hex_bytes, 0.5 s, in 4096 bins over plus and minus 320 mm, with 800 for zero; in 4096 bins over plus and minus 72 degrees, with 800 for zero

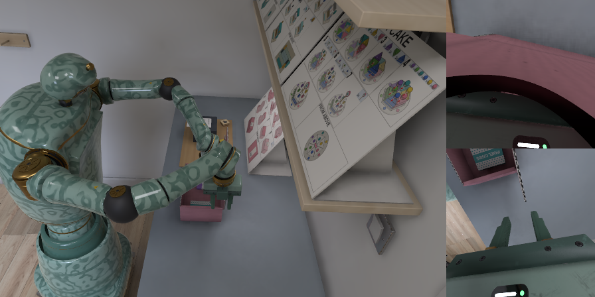R 40 801 716, 1 100 6, 100 -1 -1, 40. L -1 969 980, 6 100 0, -1 0 -100, 48. Base. Camera 993, 4 62 78, 100 -6 0

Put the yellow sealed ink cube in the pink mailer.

800800800800800800A387FC6E15A78057F97AD84F800800800
